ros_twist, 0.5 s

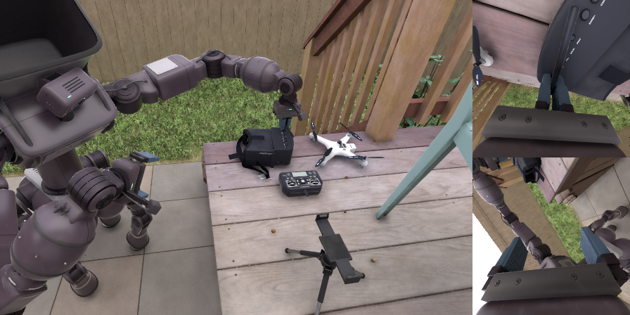R 665 -7 984, -22 83 -52, 0 -53 -85, 93. L 761 592 875, 0 0 -100, -65 -76 0, 8. Camera 1159 -308 1483, -44 64 -63, 81 59 2

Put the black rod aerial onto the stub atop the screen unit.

right_twist: {linear: {x: 0.000, y: 0.000, z: 0.000}, angular: {x: 0.00, y: 0.00, z: 0.00}}
right_gripper: {position: 0.093}
left_twist: {linear: {x: 0.001, y: 0.000, z: -0.018}, angular: {x: -0.01, y: -0.01, z: 0.00}}
left_gripper: {position: 0.048}
